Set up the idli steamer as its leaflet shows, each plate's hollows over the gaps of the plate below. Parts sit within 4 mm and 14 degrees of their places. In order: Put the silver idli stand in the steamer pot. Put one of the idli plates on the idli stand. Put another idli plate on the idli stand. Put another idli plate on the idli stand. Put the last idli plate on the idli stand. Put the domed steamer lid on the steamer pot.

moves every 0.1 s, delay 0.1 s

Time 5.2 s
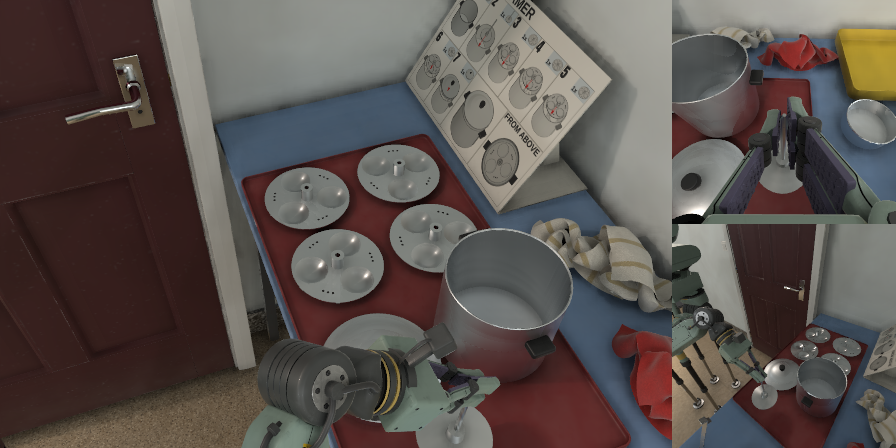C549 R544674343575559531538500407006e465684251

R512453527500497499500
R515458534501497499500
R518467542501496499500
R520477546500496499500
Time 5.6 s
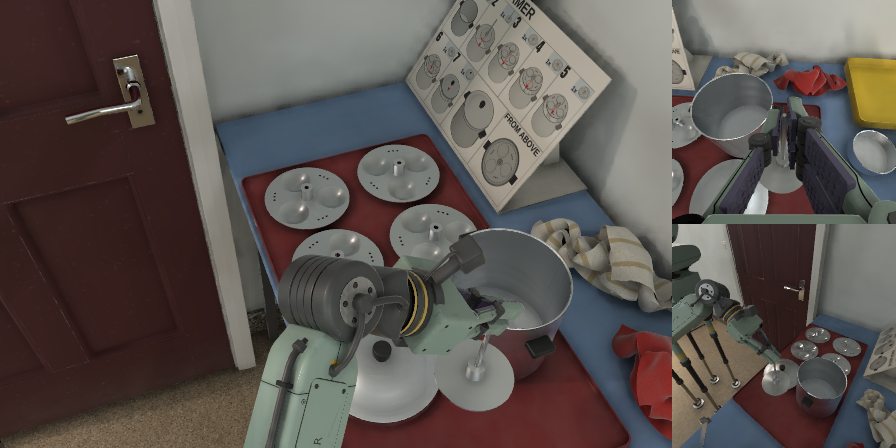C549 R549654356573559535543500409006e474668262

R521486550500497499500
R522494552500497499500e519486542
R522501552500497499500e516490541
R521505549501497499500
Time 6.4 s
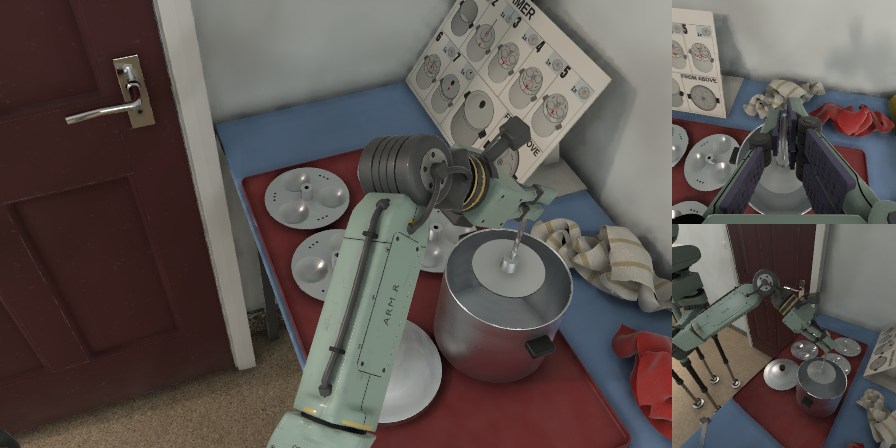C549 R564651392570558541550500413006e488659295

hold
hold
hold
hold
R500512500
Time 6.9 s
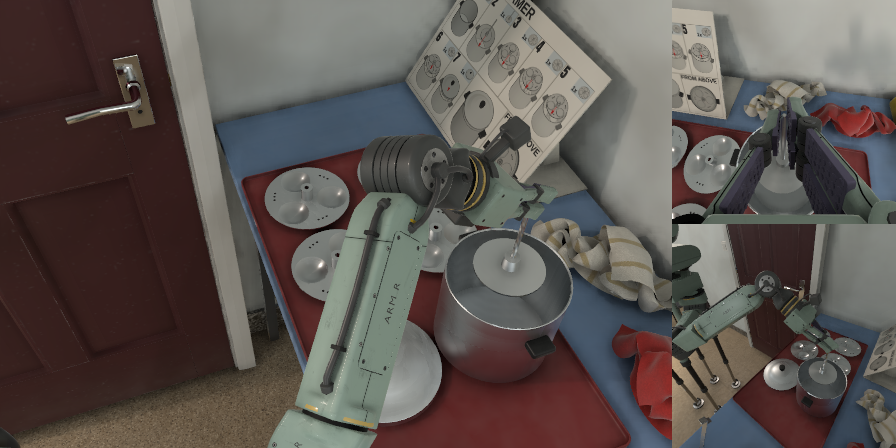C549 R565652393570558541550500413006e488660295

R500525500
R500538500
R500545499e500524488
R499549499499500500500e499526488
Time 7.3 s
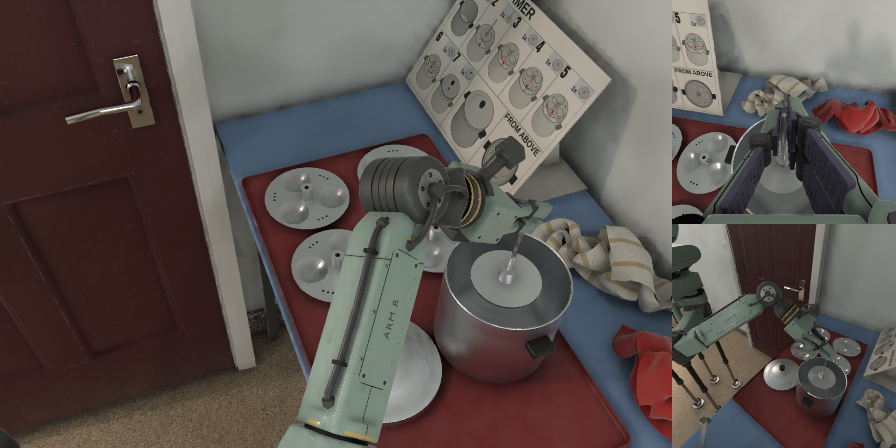C549 R565661393571558541550500413006e489666293

R499547499e499525491
R499538500
R500526500500499500500
R499512500
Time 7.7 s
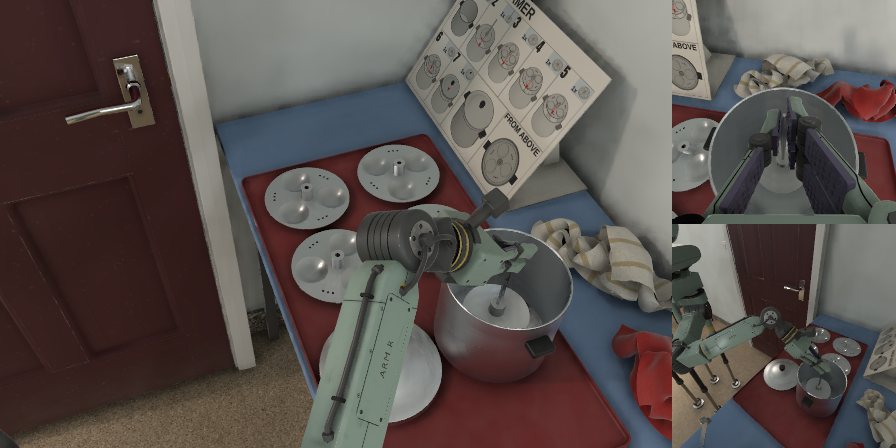C549 R564679392571558540550499413006e488676289

R500504500500500500500
hold
R500499500
R500501499
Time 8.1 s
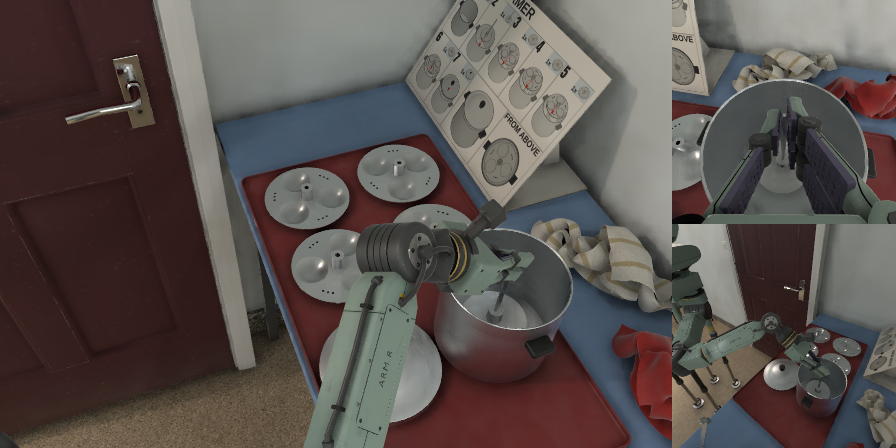C549 R565684392571558541550499414006e488678289

R500509499
R500518500
R500519500
R500515500
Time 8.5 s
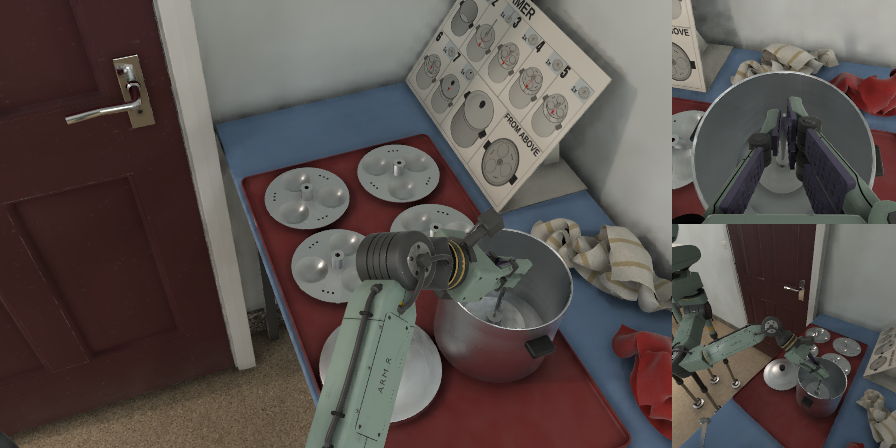C549 R565689392571558541550499414006e488680288

R500509500
R500505500500500500528
hold
hold
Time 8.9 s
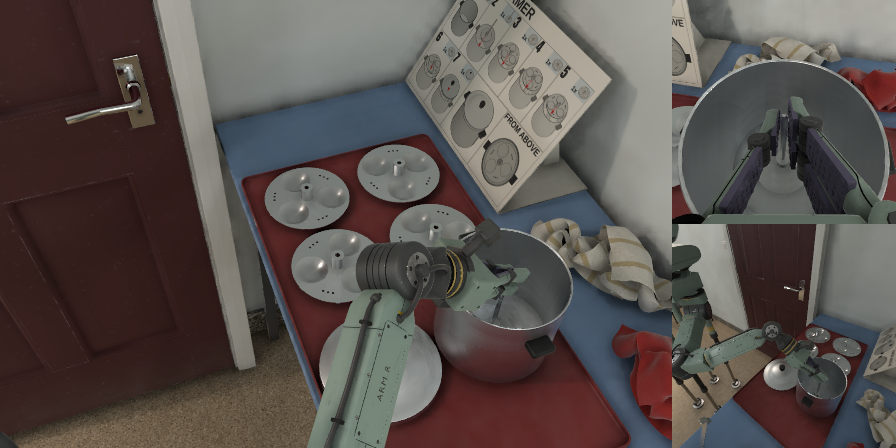C549 R565692392571558541550499414008e488683288

hold
hold
hold
hold
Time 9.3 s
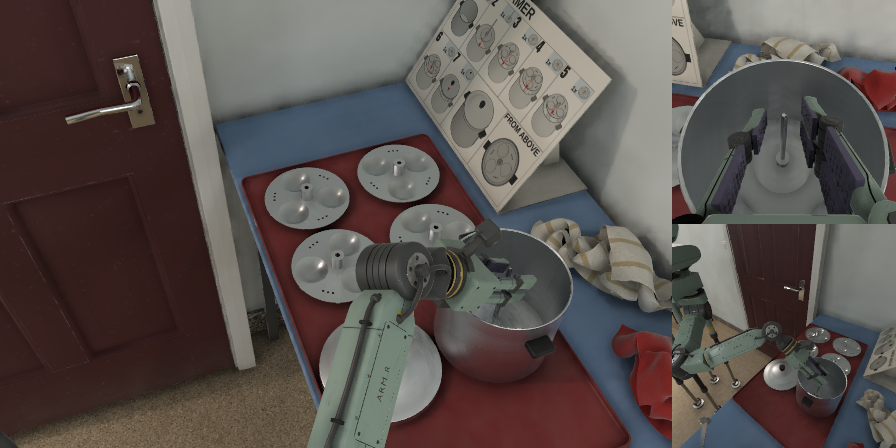C549 R565692392571558541550499414034e488683288

hold
R500487500
R499472500500500500514
R493460504498498502500
R485457508496496505500e503465511
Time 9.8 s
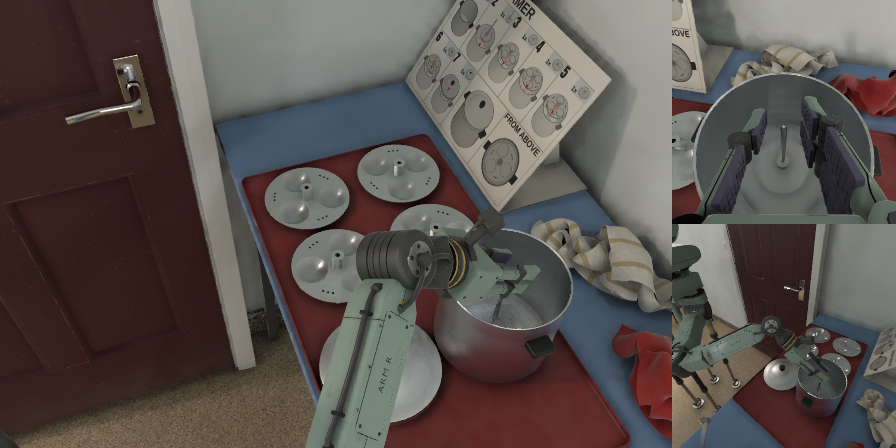C549 R565687392571558541550499414034e488680288

R471467516494495507500e503464516
R459481522492493509500
R454499525492493509500
R454510524492493509500
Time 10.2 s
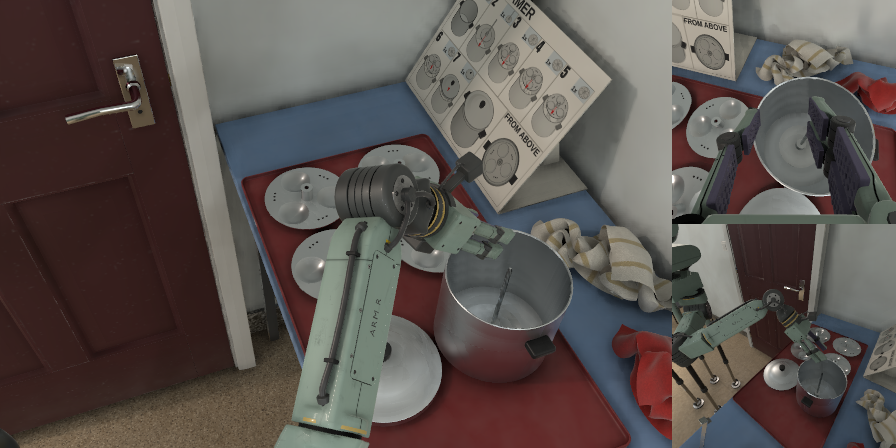C549 R551673399560569540558497419048e489667294

R454519524492493510500
R456524524492492510500e503496519
R458529523492492510500e503499519
R459531521492493510500
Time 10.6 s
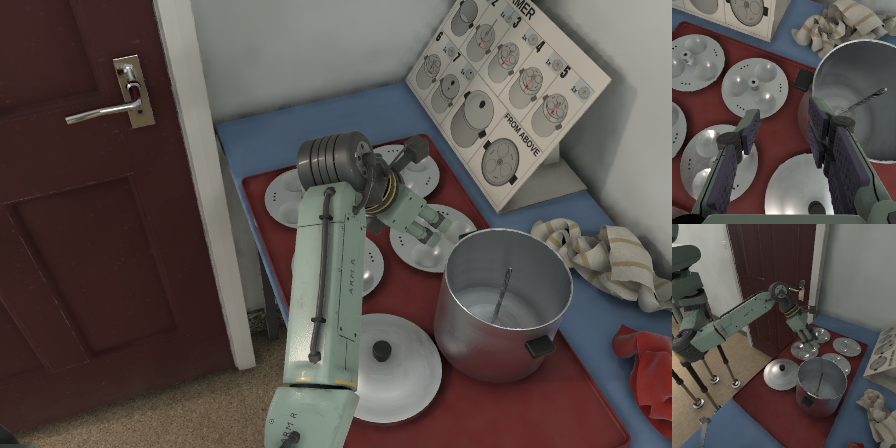C549 R534680408548579538566496425048e490665302

R461533520492493510500
R461535520492493510500
R463535519492493510500
R465534518492493510500
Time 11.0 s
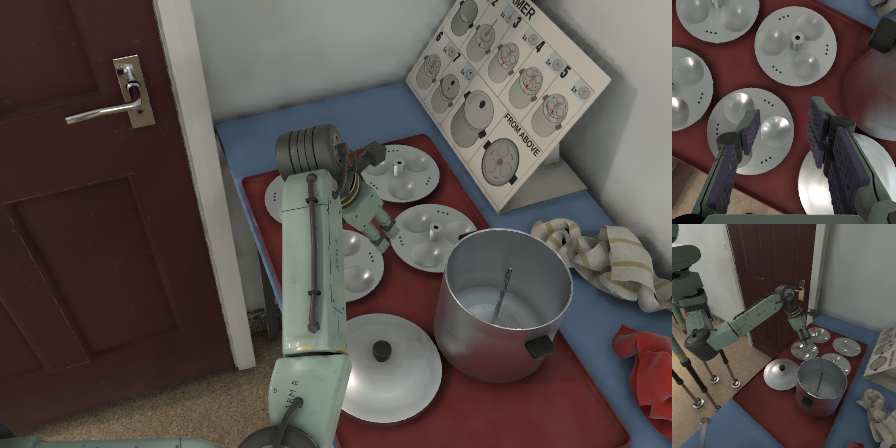C549 R515696417531590531574498433048e492668311

R473528514494494508500
R481521510496496505500e500504512
R490510505498498503500e500502506
Re500500503
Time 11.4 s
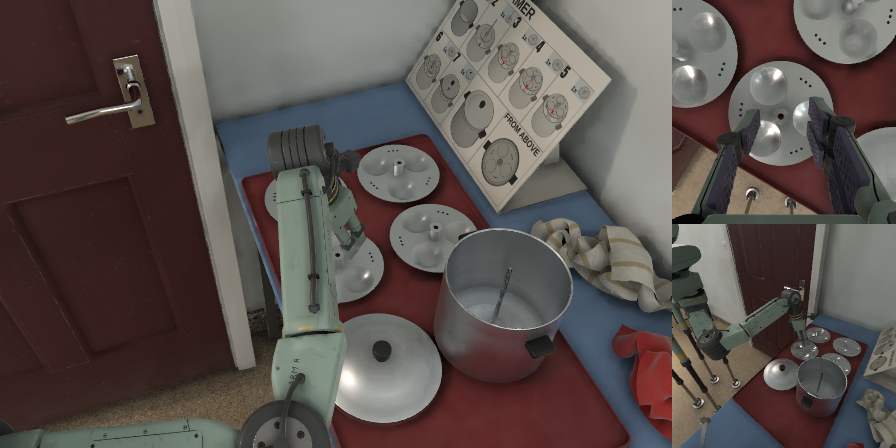C549 R504707423520595525579500439048e492672320

hold
hold
R500513500
R500525500
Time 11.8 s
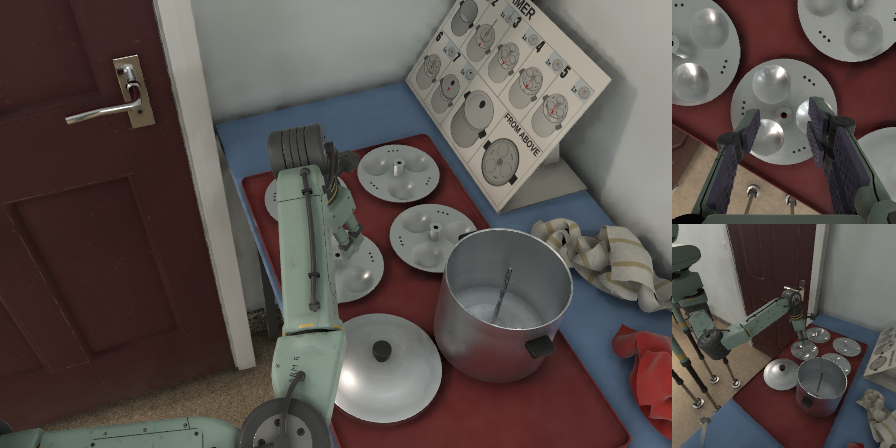C549 R504707423519595525579500439048e492672320

R500530500
R501525500500500499460
R500515500500500500460
R500507500500500500460
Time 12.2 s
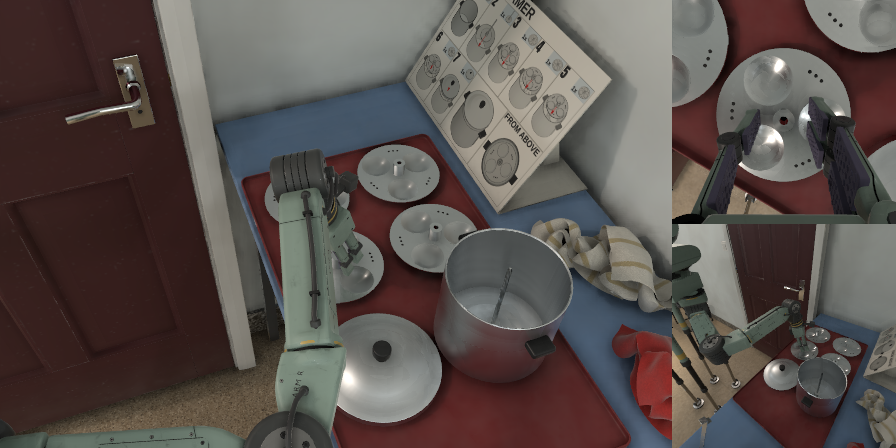C549 R504717423519595525579500439048e492678319

R500502500500500500460
R500501500500500500465
hold
R500500500
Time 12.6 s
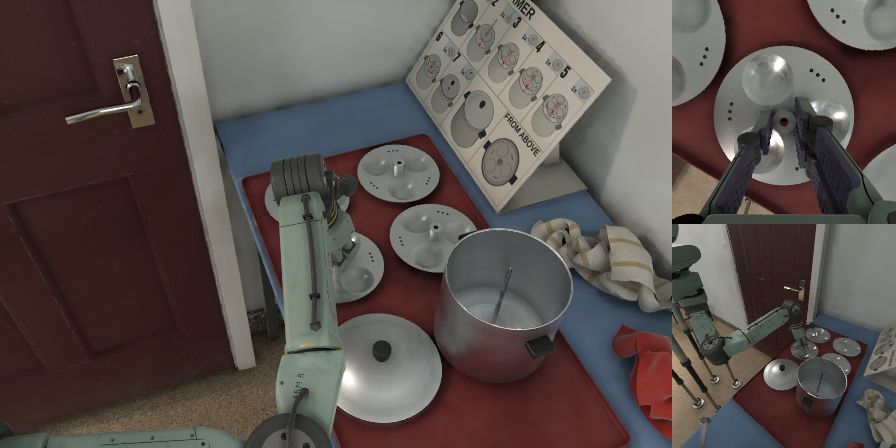C549 R504719423519595525579500439021e492679319

hold
hold
R500486500500501500500
R502472499500503500500
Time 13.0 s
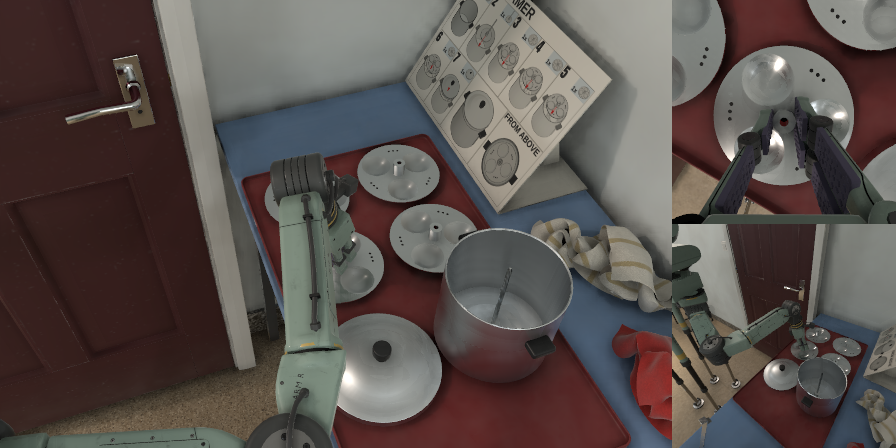C549 R504719423519595525579500439020e492679319

R506458497500505500500e499473503
R510452494500506500500
R517449491500507500500
R523452488500507500500
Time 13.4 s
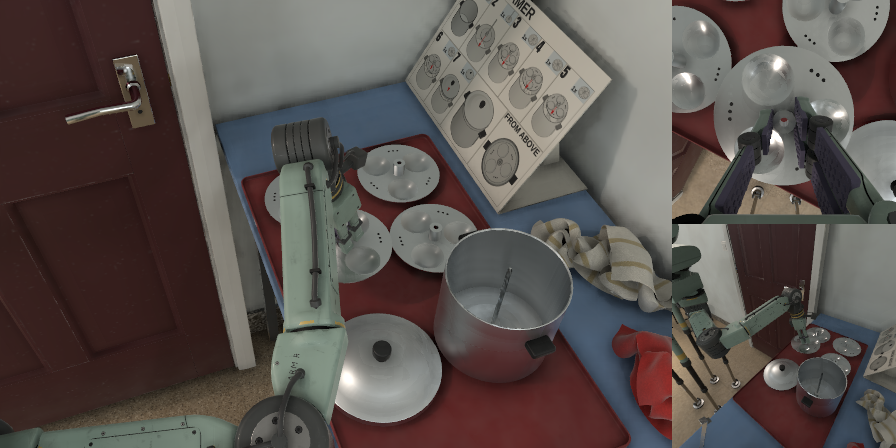C549 R507701421521595524575500433020e492670320

R530457485500507500500e497477498
R535462482500508499500e496476495
R538469479500508499500
R541474478500508499500
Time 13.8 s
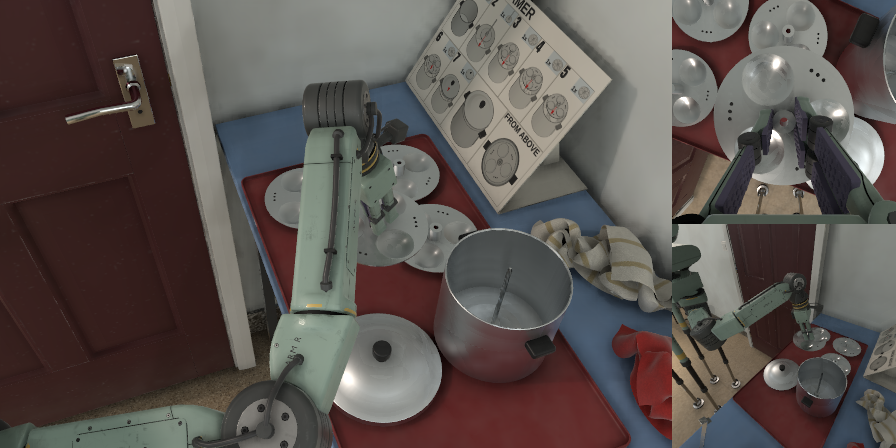C549 R520683415523595521567500426020e491660319

R545478476500507500500
R547484475500507500500
R548489475500508499500e498490501
R549493475500508499500e497490502
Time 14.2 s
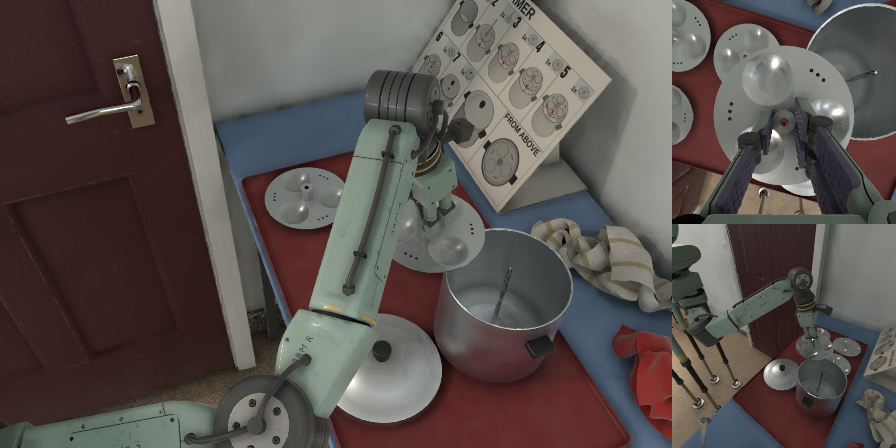C549 R539675405525595519559501419020e490655319

R548498475500507499500
R546503476500507499500
R536505481500506498500
R525504487499504498500
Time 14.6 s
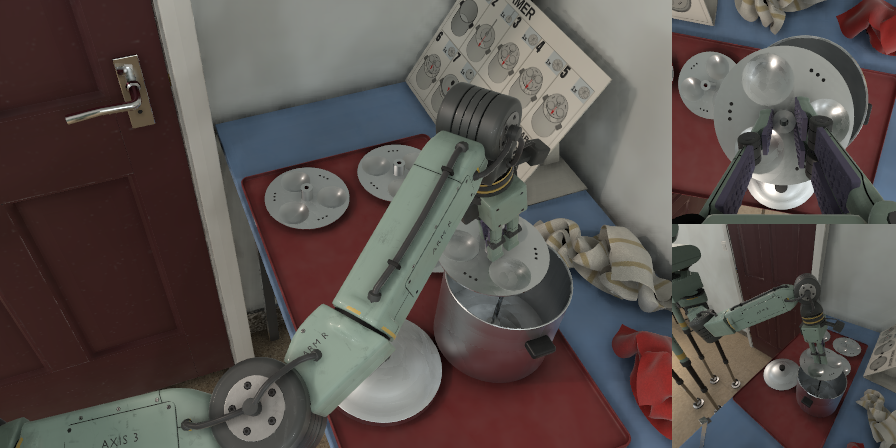C549 R559675394526595516550501413020e489653322

R513502493499502499500
R505501498
hold
hold
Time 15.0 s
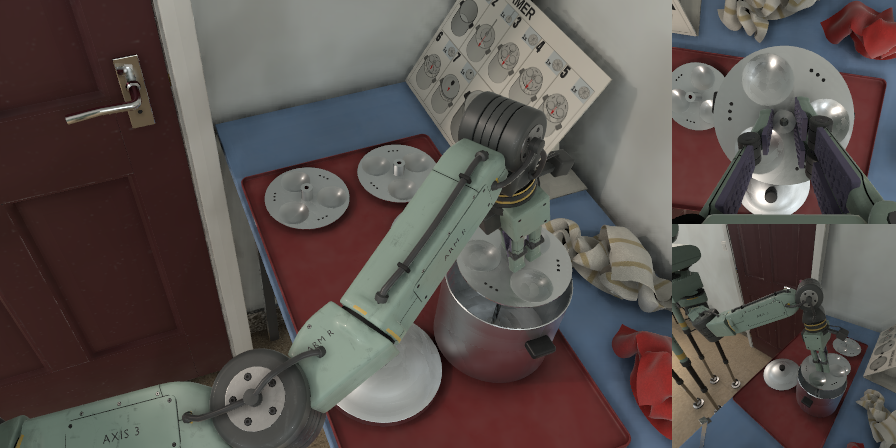C549 R564675392528595515547500412020e489653324

R499507500
R499514500501500500500
R500516500
R500514500
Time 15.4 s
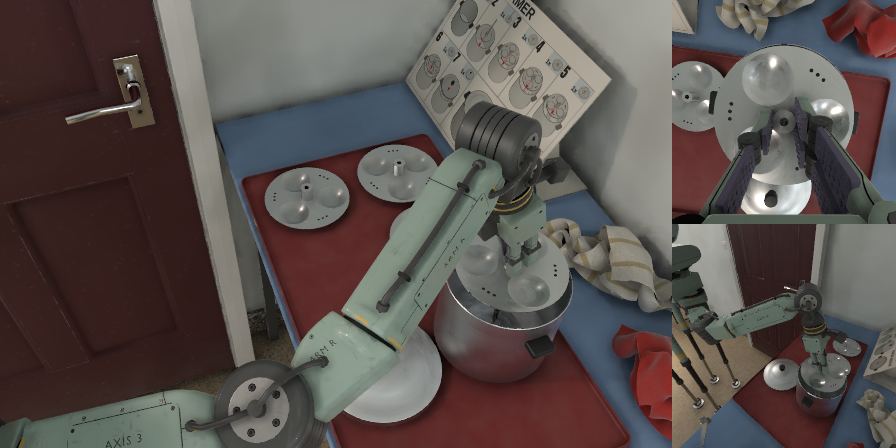C549 R564679392528595515547500412020e489655322

R500517500e502507493
R500523500
R500531500
R500536500
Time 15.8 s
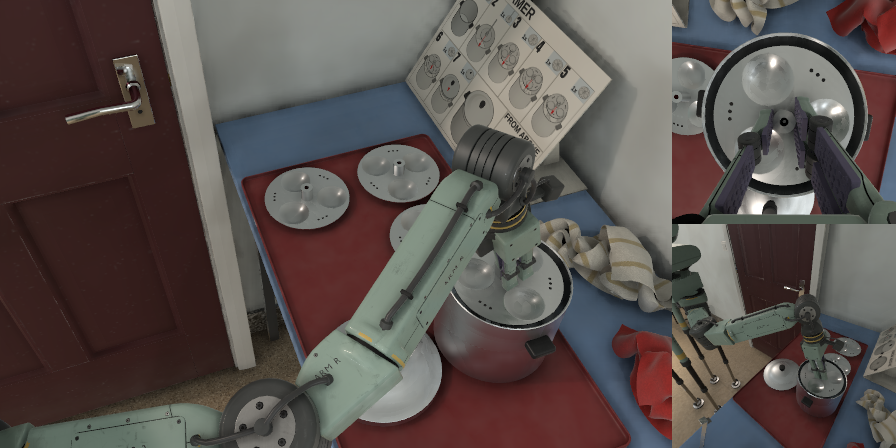C549 R564688392528595515548500412020e490659319

R500538500
R500537500
R500537500e501519491
R500534500e500515491
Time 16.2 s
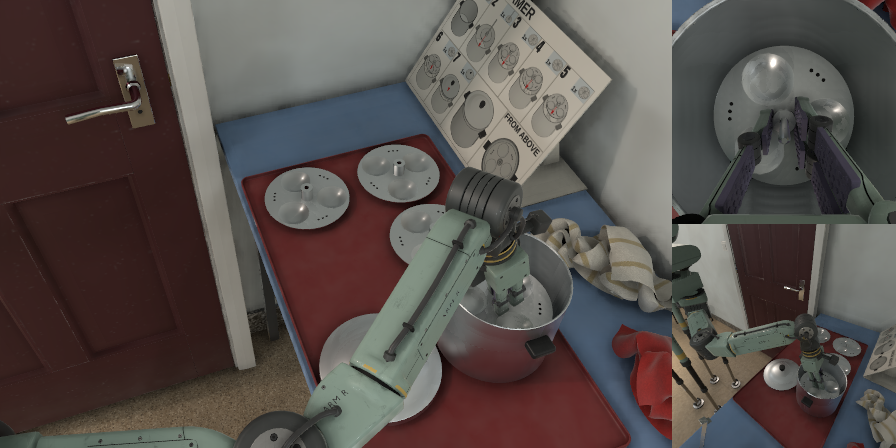C549 R564704392528595515547500412020e492669315

R499526500
R500517500
R500510500
R500504500500500499516
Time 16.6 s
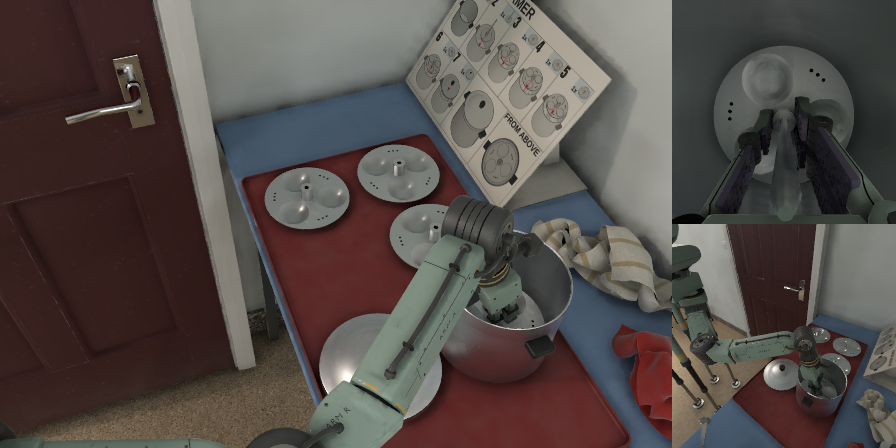C549 R564714392528595516547500412020e492674313

hold
R500499500
hold
hold
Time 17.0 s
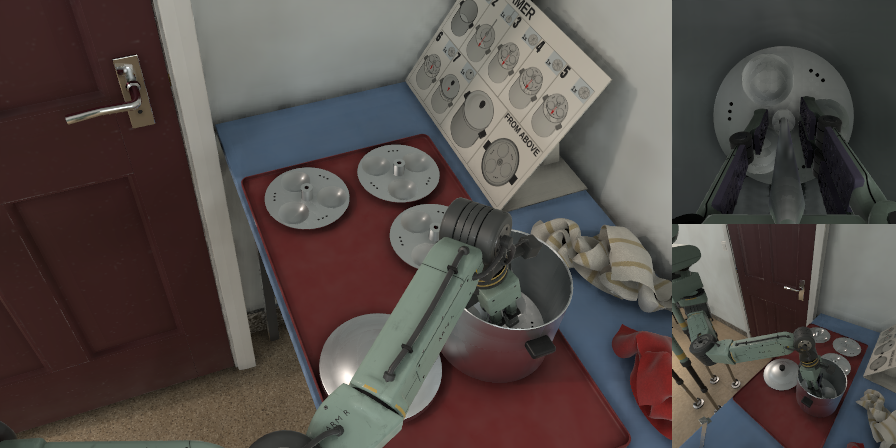C549 R564715392529595515547500412032e492675312

hold
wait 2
R500486499
R500471499
R500456500
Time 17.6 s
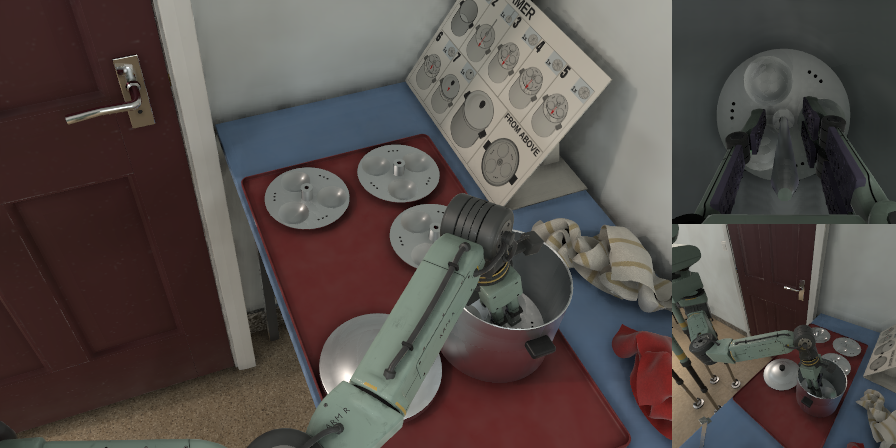C549 R564713392529595516547500412037e492674313

R500449500
R500445501e496466514
R499445503500500500511
R495449511500498500500
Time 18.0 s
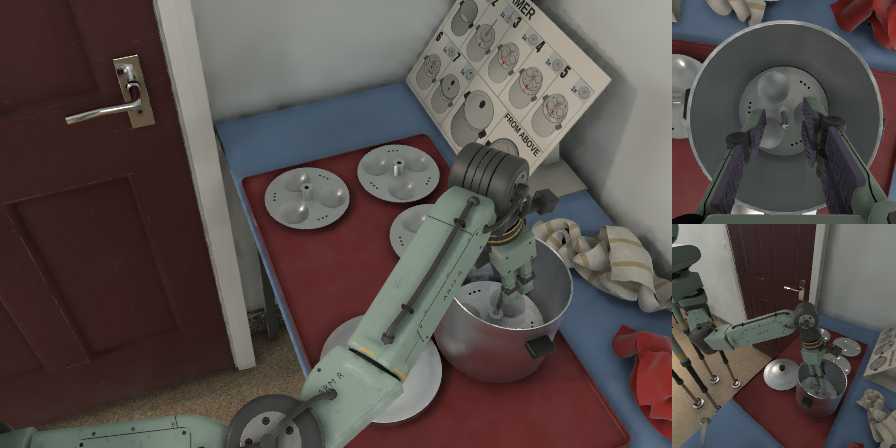C549 R564689392529595516547500412037e491663317

R490459524501496499500
R486473538501495498500
R483489547501494497500
R481504550501494497500e496500524
